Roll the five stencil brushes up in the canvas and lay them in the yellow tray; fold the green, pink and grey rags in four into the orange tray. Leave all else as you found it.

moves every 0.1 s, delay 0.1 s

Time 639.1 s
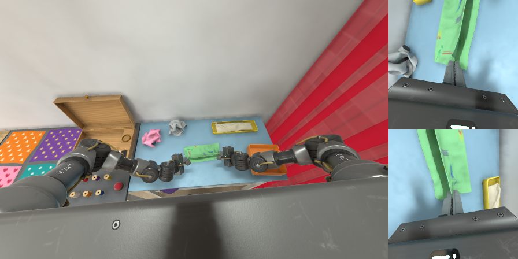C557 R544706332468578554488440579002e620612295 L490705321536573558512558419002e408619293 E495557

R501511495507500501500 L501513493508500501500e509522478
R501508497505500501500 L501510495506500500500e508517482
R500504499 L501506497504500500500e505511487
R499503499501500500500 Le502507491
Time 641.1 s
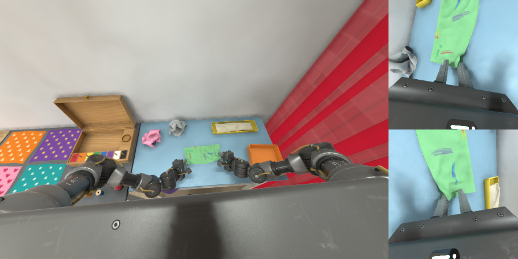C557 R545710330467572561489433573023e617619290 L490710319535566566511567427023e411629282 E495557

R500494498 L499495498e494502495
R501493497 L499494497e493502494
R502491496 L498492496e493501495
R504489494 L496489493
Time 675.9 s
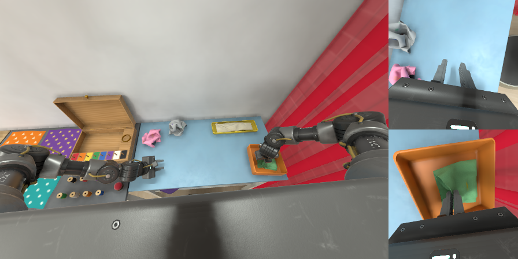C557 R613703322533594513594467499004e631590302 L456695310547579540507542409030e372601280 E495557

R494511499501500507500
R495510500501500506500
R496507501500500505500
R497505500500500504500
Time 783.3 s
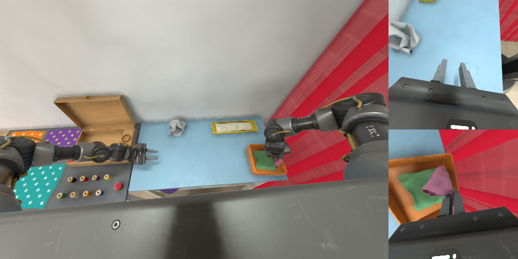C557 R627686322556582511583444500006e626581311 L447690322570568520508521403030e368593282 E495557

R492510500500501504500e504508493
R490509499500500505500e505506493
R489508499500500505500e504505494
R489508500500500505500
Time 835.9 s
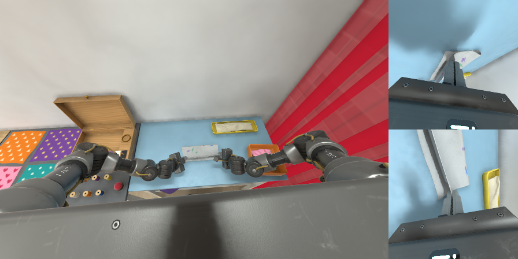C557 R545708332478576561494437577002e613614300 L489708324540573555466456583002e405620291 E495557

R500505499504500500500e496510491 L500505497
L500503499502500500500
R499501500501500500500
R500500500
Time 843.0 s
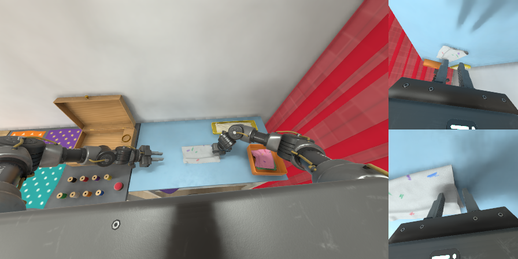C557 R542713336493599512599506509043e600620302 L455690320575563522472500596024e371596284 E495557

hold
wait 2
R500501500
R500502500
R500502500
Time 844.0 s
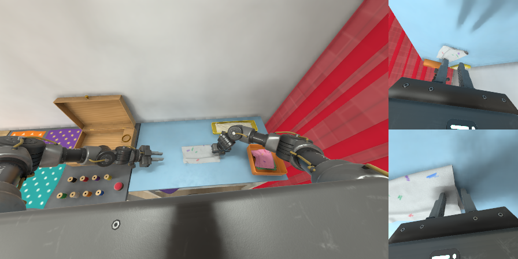C557 R542714336493599512599506509030e599621302 L455690320575563522472500596024e371596284 E495557

R496500500500500500492
R496501500
R496501500500500500495
R496502500
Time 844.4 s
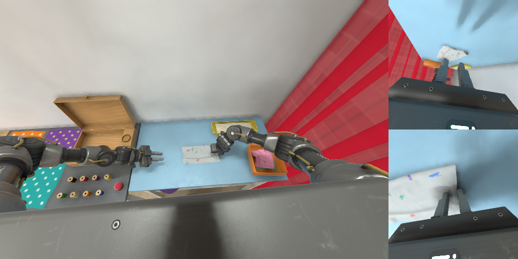C557 R540714336493599512599506509017e598621302 L455690320575563522472500596024e371596284 E495557

R495502500500500500492
R492502499500500500492
R493502499500500500495
R496502499500500500495
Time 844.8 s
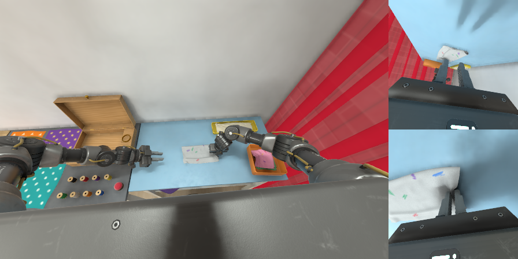C557 R537714336493599512599506509007e596622302 L455690320575563522472500596024e371596284 E495557

hold
hold
R499501500
R499499499
R498495500
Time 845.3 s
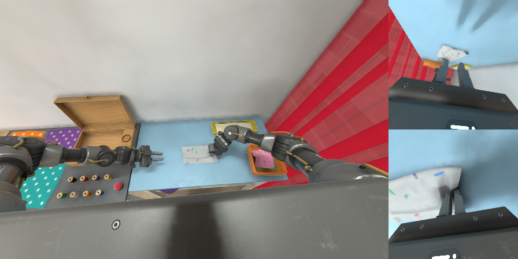C557 R537714336493599512599506509007e595622302 L455690320575563522472500596024e371596284 E495557

R498491500
R497485500
R496482499
R493481500499500499500
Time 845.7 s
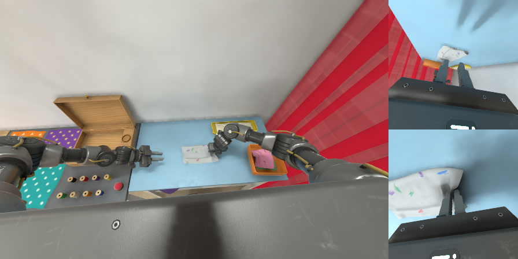C557 R536709336493599512599506509007e595621303 L455690320575563522472500596024e371596284 E495557

R491482500
R489483500500500499500
R488484499500500498500
R486485498500500497500
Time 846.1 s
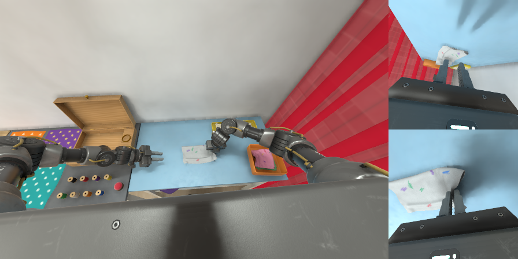C557 R532702336494599512599505509007e593620305 L455690320575563522472500596024e372596284 E495557

R484486499
R483488499500501498500e481492514
R483490498500501497500e479488517
R482492499501500497500e477486517
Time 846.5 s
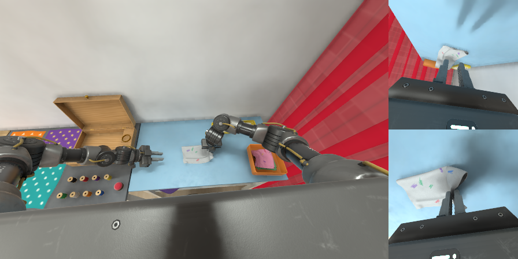C557 R525696335497599512600502508007e586618310 L455690320575563522472500596024e371596284 E495557

R482493498500500497500e476487515
R482494498500500497500e474487514
R481494498500501497500e473487513
R480496498500501497500e471487512
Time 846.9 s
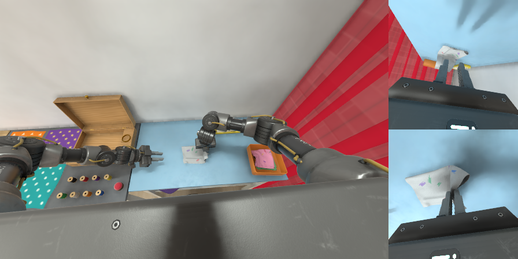C557 R517694334502599513600497508007e576612316 L455690320575563522472500596024e371596284 E495557

R480498498500500497500e470487510
R480500498500500497500e470488508
R480501499501500497500e469489506
R481503498501500497500e470494501
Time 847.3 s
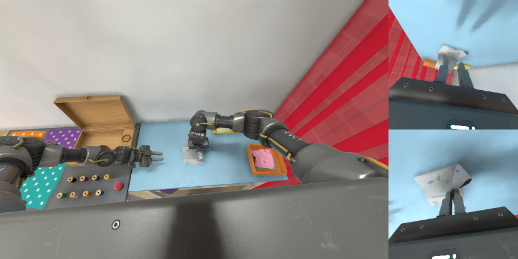C557 R509693333506599513600493507007e564607320 L455690320575563522472500596024e371596284 E495557

R481503498500500497500e472497498
R484503498500501498500
R487502499
R493501499500500499500
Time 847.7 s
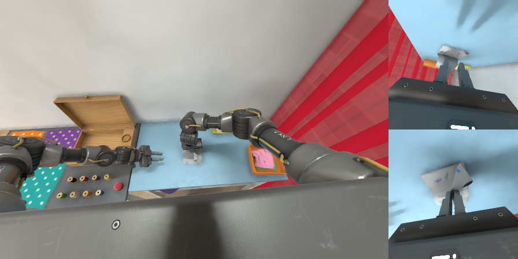C557 R502694333510599514599489506007e552605320 L456690320575563522472500596024e372596284 E495557

R497501499
hold
hold
R500500500
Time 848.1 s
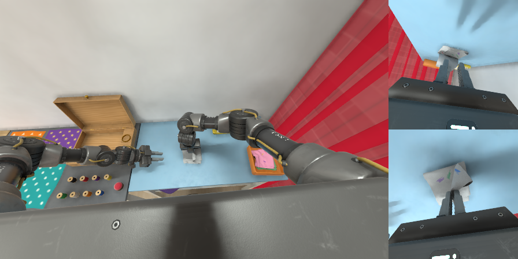C557 R500695333511599513599488506007e549605320 L455690320575563522472500596024e371596284 E495557

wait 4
R500500500
R499501500
R497502500501500499500
R495504499
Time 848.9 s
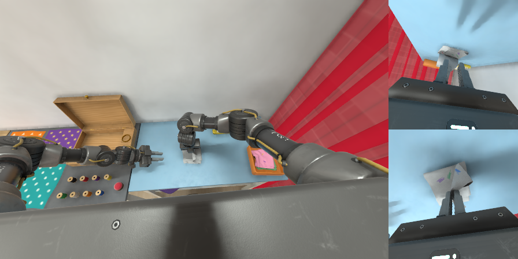C557 R500695333511598514599488506007e549605319 L455690320575563522472500596024e371596284 E495557

R493507499500500499500
R491508499500500499500
R490509499
R489510499501500498500
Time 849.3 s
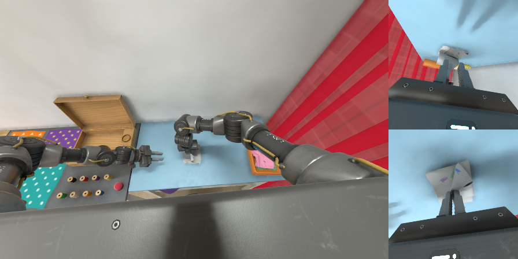C557 R497698333513598514599487506007e544606318 L455690320575563522472500596024e371596284 E495557

R490511499
R490511499500500499500
R493512500500501499500
R494513499
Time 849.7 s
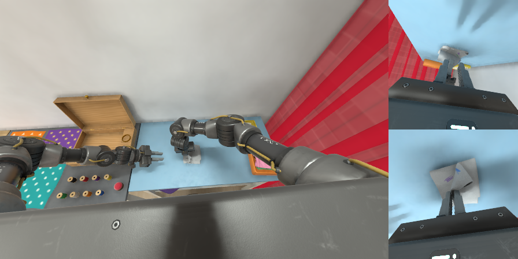C557 R492703332515598514599484506007e537608314 L455690320575563522472500596024e372596284 E495557

R495513499
R496513499
R497511500
R498508500501500499500
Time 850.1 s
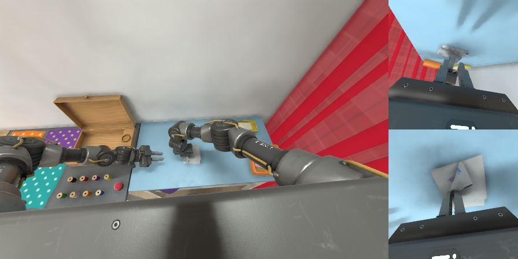C557 R490708332515598514599484505007e532610310 L455690320575563522472500596024e371596284 E495557

R499505500
Re500504496
hold
hold
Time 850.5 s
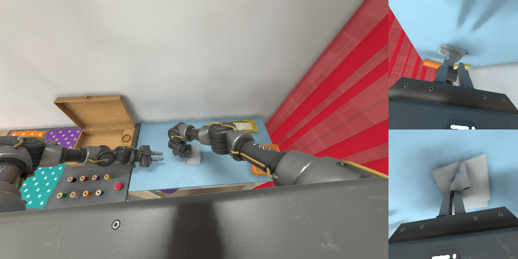C557 R490710332516598515598483505007e530611308 L456690320575563522472500596024e372596284 E495557

hold
hold
R497500500499500501509
R495501500499499502519
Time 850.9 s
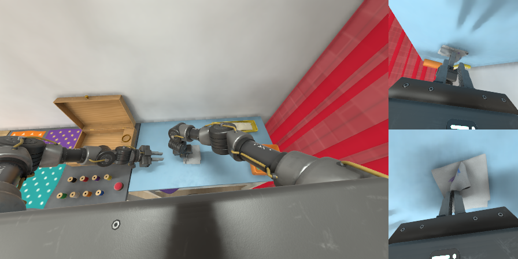C557 R490710332516598515598483505007e530611308 L455690320575563522472500596024e372596284 E495557

R495501500500499503500
R495501499500500503522
R494501499500500502500
R493501499500500502506
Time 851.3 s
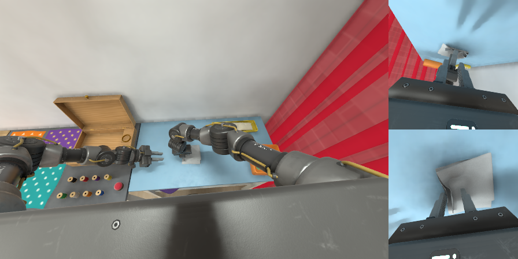C557 R487711332512598514599487506035e531612308 L455690320575563522472500596024e371596284 E495557

R493501499500499503500
R493501499500499504500
R494501500500500504500
R496500500499500503500
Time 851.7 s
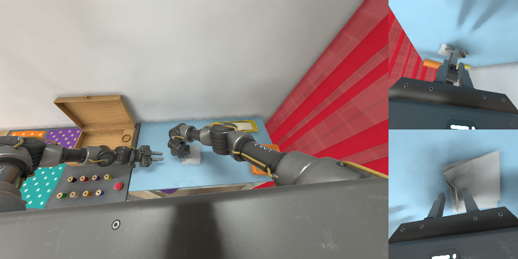C557 R485711332508599514599491507041e531612308 L456690320575563522472500596024e372596284 E495557

R496500500499500503500
R496500500500499503500
R496500499
R497500499500500502500
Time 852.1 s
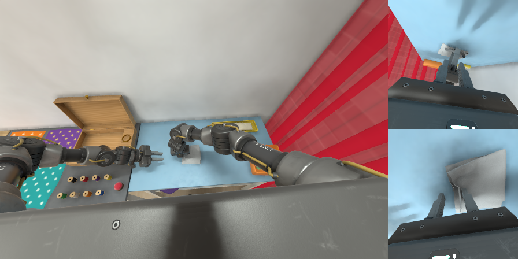C557 R483711332504599514600495507041e533612308 L455690320575563522472500596024e372596284 E495557

R498500499500500502500
R500500500
hold
hold
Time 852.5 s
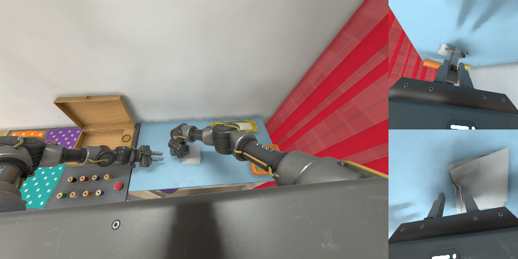C557 R482711331502599514600497508041e533613308 L455690320575563522472500596024e371596284 E495557

R497499500500500501503
R495499499500500502500
R494499499500500502500
R495500499500500502500
R494499500500500503500
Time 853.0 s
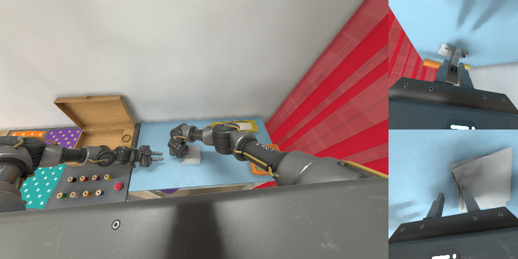C557 R480711331500599514600499508044e534613308 L455690320575563522472500596024e372596284 E495557

R494499499
R495497500499499502500
R496496500
R499494500500500501500
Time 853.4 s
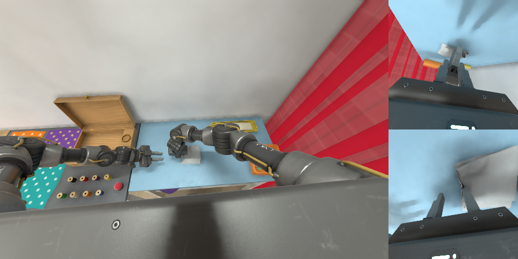C557 R478711331497599513600502508044e534613308 L455690320575563522472500596024e371596284 E495557

R500491500500500501500
R503490500500500502500
R506490500
R509491501500500501500
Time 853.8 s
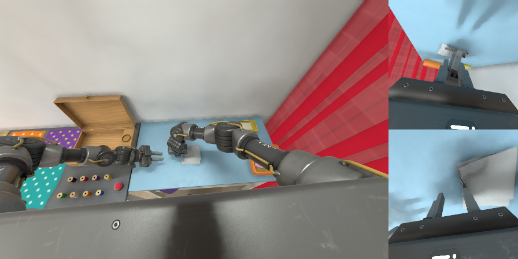C557 R478707331495599513600504508044e537612310 L456690320575563522472500596024e372596284 E495557

R510492502500500501500
R511496500
R510498500500500501500e513499506
R507500500
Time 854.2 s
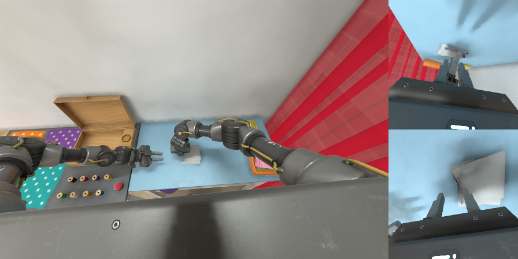C557 R482704331493599513599506508044e543612313 L455690320575563522472500596024e371596284 E495557

R503500500500499501500
R501500500
R501500500500500501500
hold
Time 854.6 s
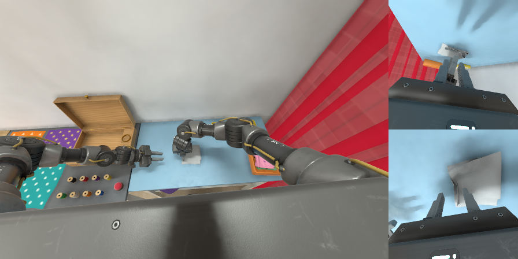C557 R483704331492599513599507509044e546611314 L455690320575563522472500596024e371596284 E495557

hold
R500501500499500499500
R501503500499500497500
R502507500499501494500
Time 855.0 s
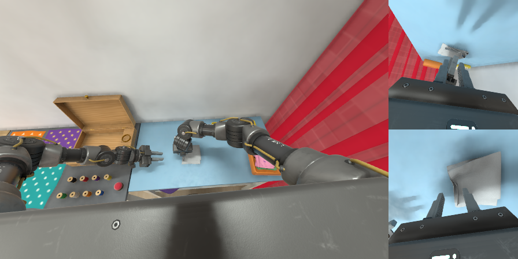C557 R484704331492599513599507509044e546612314 L455690320575563522472500596024e371596284 E495557

R503510501499501491500
R502512500499501491500
R502512500499501492500
R502512499500501495500
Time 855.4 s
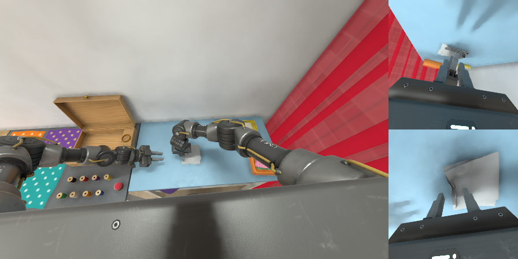C557 R485708332503599511600496508044e537611311 L455690320575563522472500596024e371596284 E495557

R501510500500500498500
R501508500
R501505500
hold
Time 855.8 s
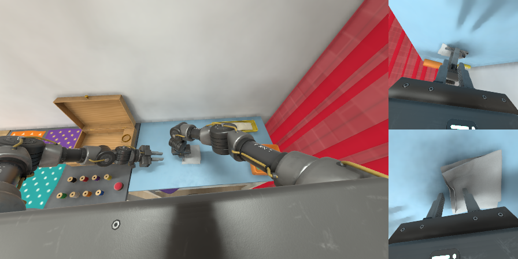C557 R485712332507599510599492507044e531612308 L455690320575563522472500596024e371596284 E495557

hold
R500500500
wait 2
R500501500
hold
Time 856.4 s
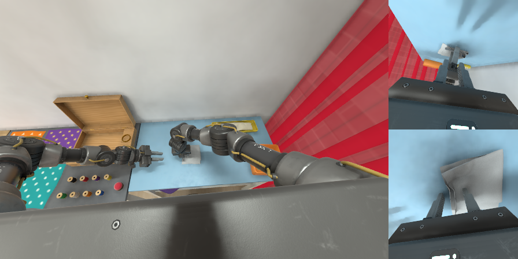C557 R485713332507599511599492507044e530612307 L455690320575563522472500596024e371596284 E495557

R500502500
R500502500
R501502500
R501502500500500500497
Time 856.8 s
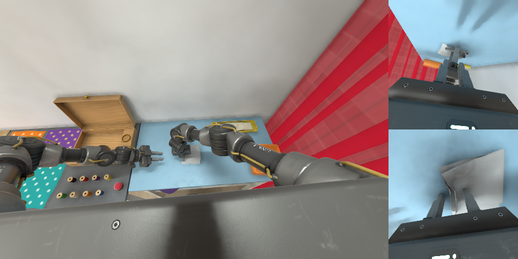C557 R485714332507599511599492507044e530612307 L455690320575563522472500596024e371596284 E495557

R502502500500500499500
R503502500500500498491
R504502500
R505502500500500498495
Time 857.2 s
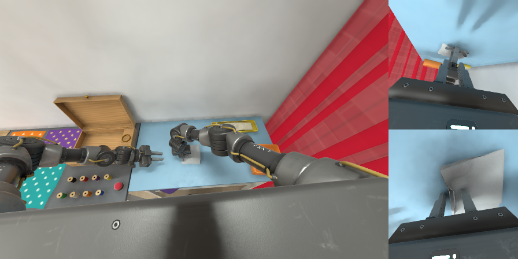C557 R485714332508599511599491507036e529612307 L455690320575563522472500596024e371596284 E495557

R507502501500501497500
R507502501500501497494
R508502501501500497500
R507502501501500497490
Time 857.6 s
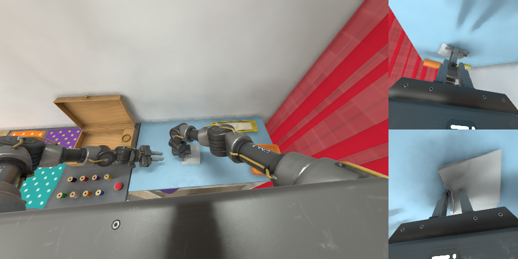C557 R486714332510599510599489506027e529612306 L456690320575563522472500596024e372596284 E495557

R507502501500500496500
R506502501500500495497
hold
Re501506495
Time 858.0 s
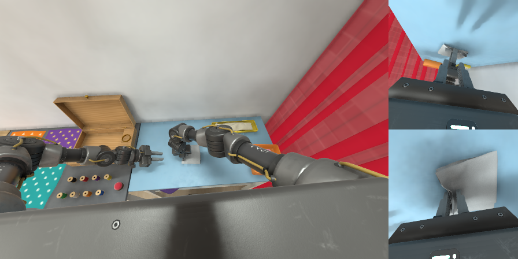C557 R487714332514598511599485507016e526612305 L455690320575563522472500596024e371596284 E495557

R505502500501501498500
Re502506496
R505503500500500497500e500505495
Re502507495
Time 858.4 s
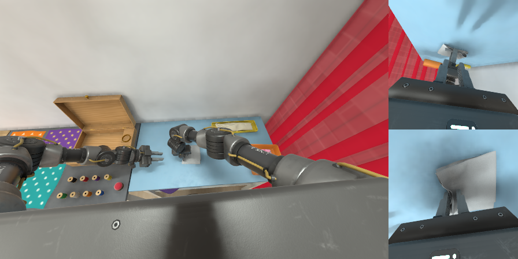C557 R488714332516598512599484506016e526613304 L455690320575563522472500596024e372596284 E495557

Re505508496
R506502501500500497492
R508502501500501496492
R510501501501501496492
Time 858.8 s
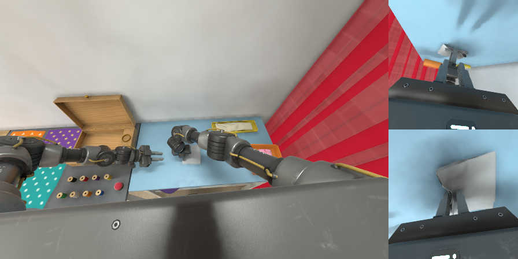C557 R488713332517598511598482506016e528615303 L456690320575563522472500596024e372596284 E495557

R508501501501500497493
hold
hold
hold
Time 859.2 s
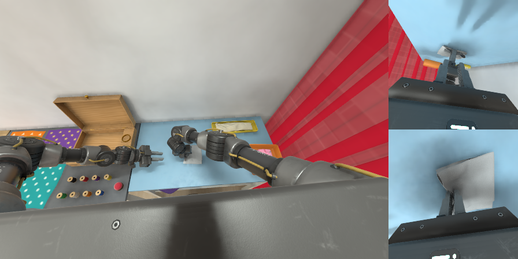C557 R490713332521597512597478506005e527615302 L455690320575563522472500596024e371596284 E495557

R501501500500500500495
hold
hold
hold
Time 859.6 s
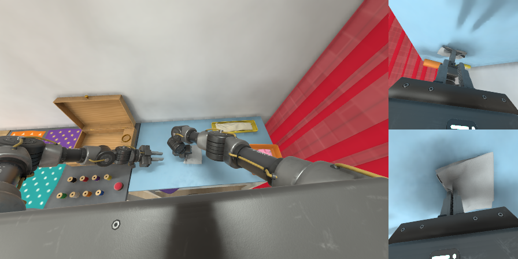C557 R490713332521597512597478506003e527615302 L455690320575563522472500596024e371596284 E495557

R501499501500501500500
R501497501
R502497501
R503497500500500501500
R503497500
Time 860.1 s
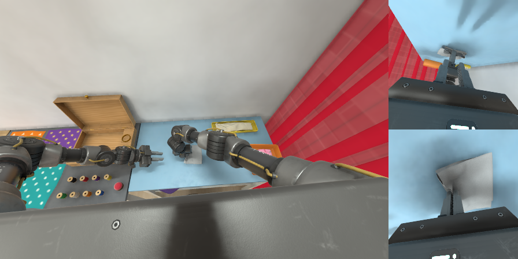C557 R491713332521597512597478505003e528615303 L456690320575563522472500596024e371596284 E495557

R504498500
R504499501500500501500
R502500500500500501513
R498500500500500502500
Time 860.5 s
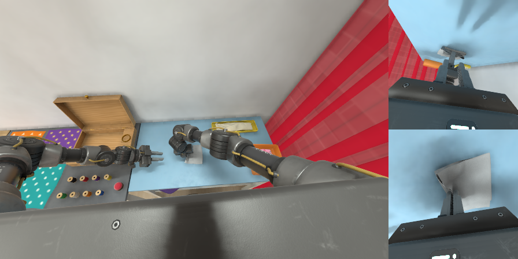C557 R492712332520597512598479505003e531616304 L455690320575563522472500596024e371596284 E495557

R495500500500499503525
R495499500500499504500
R496499499499500504523
R497500499499500504500
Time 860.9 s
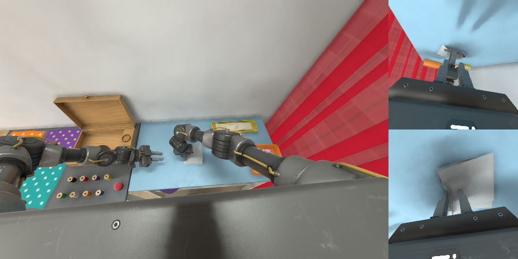C557 R491712332516598512598483506028e534617305 L455690320575563522472500596024e371596284 E495557

R498500500500500503504
R500500500500500503500
R501500500
R501501500500499502500
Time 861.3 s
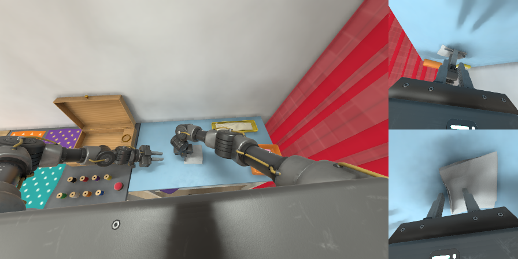C557 R490712332511599511599488506044e537618305 L455690320575563522472500596024e371596284 E495557

hold
R500501500500500500500
hold
hold
